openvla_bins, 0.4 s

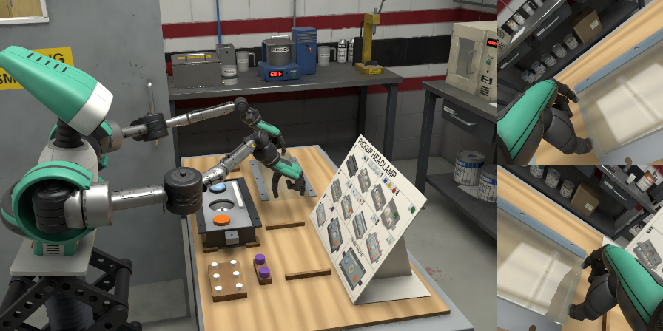R 129 86 1552, 2 88 47, 99 -7 7, 46, tips 9 5 124, 12 89 125, 6 44 73, -10 40 65, -21 39 59. L 88 -43 1846, 5 94 34, -99 9 -10, 46, tips 10 -6 124, 12 -90 125, 7 -43 73, -10 -40 65, -21 -39 59. Base. Camera 773, -3 -92 -40

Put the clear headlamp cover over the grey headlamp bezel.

128 128 128 128 128 128 121 128 128 128 128 128 128 128 128 128 128 128 128 128 128 128 128 128 128 128 128 128 119 128 128 128 128 128 128 128 128 128 128 128 128 128 128 128 123 124 128
